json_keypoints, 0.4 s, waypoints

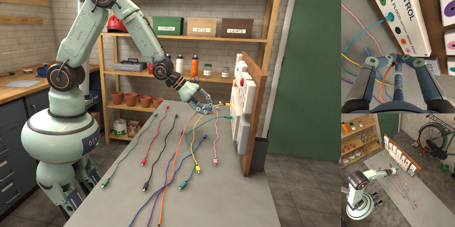R 590 56 150, 78 3 -62, 35 -85 40, 4, tips 0 -12 146, 4 2 144, -11 8 147. Base. Camera 621 -855 477, -19 91 -36, 98 22 3
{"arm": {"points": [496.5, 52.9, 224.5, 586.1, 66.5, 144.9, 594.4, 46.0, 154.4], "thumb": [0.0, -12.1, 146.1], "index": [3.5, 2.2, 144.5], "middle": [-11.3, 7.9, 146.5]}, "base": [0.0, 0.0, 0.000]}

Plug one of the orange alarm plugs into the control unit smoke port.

{"arm": {"points": [537.6, 59.1, 185.1, 628.5, 63.8, 106.2, 634.1, 46.3, 114.2], "thumb": [0.0, -4.8, 142.6], "index": [2.5, 1.9, 144.4], "middle": [-2.9, -1.6, 141.1]}}
